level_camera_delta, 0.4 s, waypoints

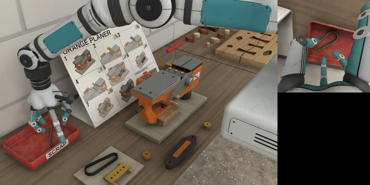R -292 637 795, 5 100 0, -97 5 -22, 56, tips 0 -36 147, 112 -36 129, 21 29 146, -21 29 146, -112 -36 129. Base. Camera 698, 0 54 84, 100 0 0

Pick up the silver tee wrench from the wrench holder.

R500471500500500499501t500499500i500500500m500500500r500500500l500500500 B500500500
